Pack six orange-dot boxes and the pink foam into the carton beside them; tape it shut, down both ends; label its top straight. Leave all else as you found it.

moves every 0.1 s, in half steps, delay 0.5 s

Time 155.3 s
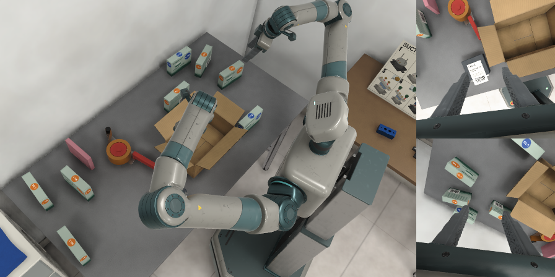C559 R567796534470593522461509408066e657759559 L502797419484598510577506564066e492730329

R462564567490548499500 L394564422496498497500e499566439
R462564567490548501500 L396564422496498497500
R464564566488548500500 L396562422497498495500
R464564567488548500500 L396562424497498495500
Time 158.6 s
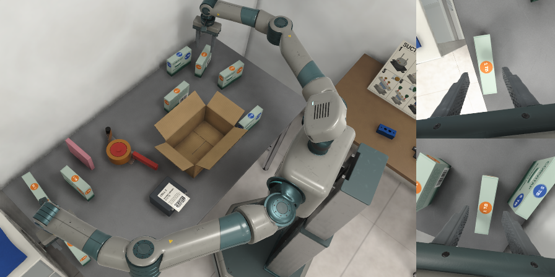C559 R529857596500600500407500538066e605782557 L404857348500600500573500568066e482776313

R502568502 L501568504
R502594502 L501592504
R502592502 L501590504
R502564500 L502562502e493530519
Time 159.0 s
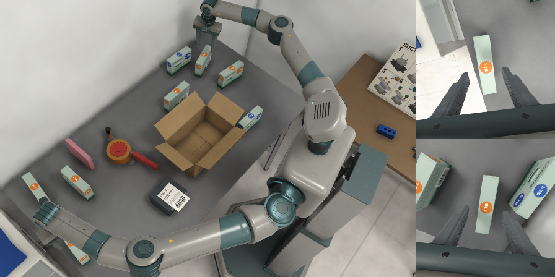C559 R530856596500600500407500538066e606782557 L404857349500600501573500568066e482776314

L504532499e494514515
hold
hold
hold
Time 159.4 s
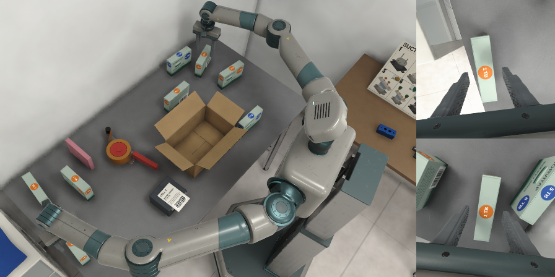C559 R529867597500600500407500538066e604787556 L404867349500600500573500568066e481780315

R502500498500502500460 L502498500500500500460
R500500498500502500460 L502498500500500500460
R502498498500500500460 L504498501500500500460
R502498498500500500490 L504498501500500500490
